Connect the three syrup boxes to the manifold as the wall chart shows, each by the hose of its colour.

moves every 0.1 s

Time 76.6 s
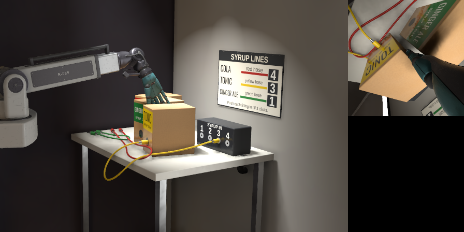C510 R490570767560543432511580560026t555605574i527641591m505650596r482642592l461620581e440530772

R509500485500499500500i501500500
R513500480m500500501
R516500477t501498503
R519501476
R518501477t496499506
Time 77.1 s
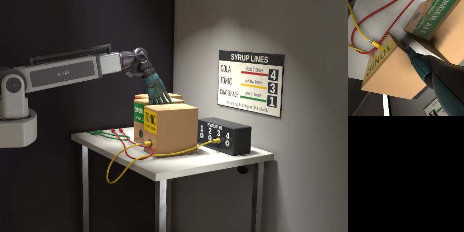C510 R494570761560544433510579560026t561605568i527641591m505650597r482642592l461620581e443529766

R518501478t493499507m500501499
R518501478t492499508i499500500m499500500
R518500477t491499508l499500500
R517500477t491499508
R517500477t491498508l499498502
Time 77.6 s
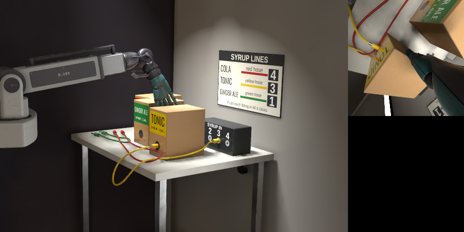C510 R501570751561544434509579560028t557604574i527641591m504651595r483643590l460622579e449529758

R517500478m500499500r499499501
R517500478t493499505
R516500478t493500504m500499501
R516500477t493500504m500498502
R516500478m500497504r500498502
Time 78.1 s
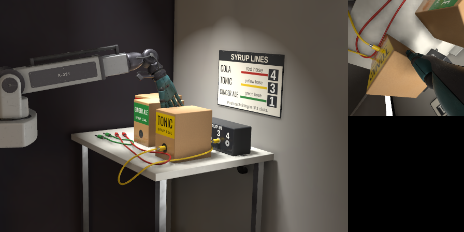C510 R506571742561544434509579561028t554604576i527641591m504651594r482644589l460623577e454529751

R515500480t495500503m500498503r500497503
Rm500495505
R506500493t497500502m500497504r500496504l501496505
R501499501m501497504l501496506
R497499507t497500501m501498503l501496506
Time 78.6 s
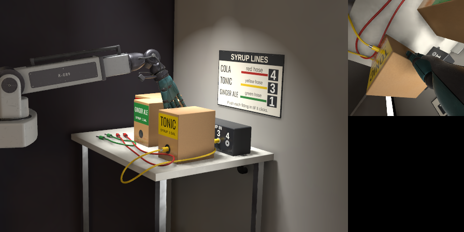C510 R508570740561543434509579560027t552603578i527641591m504650597r482642591l460621580e455529749

R496500509m500497504r500497504l501495507
R496500509t501501498m500499501
Rt505500497m500501499r501501500l500501499
Rm500502498l499503496
Rr500501499l499503496
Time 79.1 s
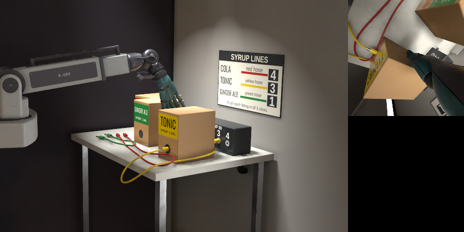C510 R506570743561542433511580559027t555604575i527641591m505650597r483641593l460620582e454530752

Rt501500499l500502497
Rm500500499
R502500496500502500500l500499500
R504500492500504500500l500499501
R506500488500506501500
